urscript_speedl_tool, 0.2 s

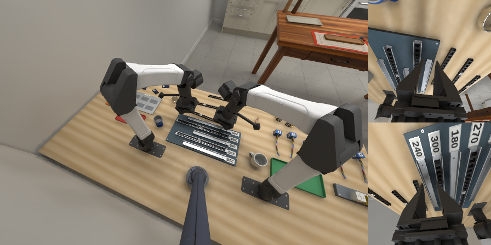R 226 556 323, -15 99 8, -38 1 -92, 30. L -15 555 425, 15 99 -6, 40 -1 92, 30. Camera 631, 0 85 53, 100 0 0

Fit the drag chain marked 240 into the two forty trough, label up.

speedl(in_tool([-0.097, -0.148, 0.000, 0.01, -0.27, 0.15]), a=5) # right
rq_move(153) # right
speedl(in_tool([0.012, 0.190, -0.022, 0.02, -0.28, 0.13]), a=5) # left
rq_move(153) # left
